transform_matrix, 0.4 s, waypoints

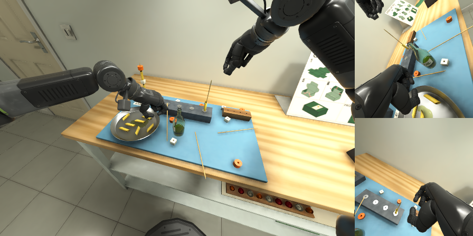R 535 -232 240, 9 25 -97, 94 -35 -1, 6, tips 18 32 107, 18 62 108, 6 44 74, -10 40 66, -21 39 60. L 528 20 69, 11 0 -99, -25 97 -2, 4, tips 18 -33 106, 18 -61 107, 6 -44 74, -10 -40 66, -21 -39 60. Base. Head -8 35. Camera 163 -13 408, 71 -11 -70, -14 -99 2
right matrix: 0.343 0.936 0.085 0.535 0.902 -0.353 0.248 -0.232 0.262 -0.008 -0.965 0.240; gripper: 0.006; thumb: 0.018 0.032 0.107; index: 0.018 0.062 0.108; middle: 0.006 0.044 0.074; ring: -0.010 0.040 0.066; little: -0.021 0.039 0.060
left matrix: -0.962 -0.250 0.108 0.528 -0.252 0.968 0.003 0.020 -0.105 -0.025 -0.994 0.069; gripper: 0.004; thumb: 0.018 -0.033 0.106; index: 0.018 -0.061 0.107; middle: 0.006 -0.044 0.074; ring: -0.010 -0.040 0.066; little: -0.021 -0.039 0.060
base: 0.000 0.000 0.000
head: -0.138 0.611

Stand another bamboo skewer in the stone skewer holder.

left matrix: -0.984 0.089 0.153 0.524 0.089 0.996 -0.008 -0.025 -0.153 0.005 -0.988 0.068; gripper: 0.005; middle: 0.006 -0.043 0.075; ring: -0.011 -0.040 0.066
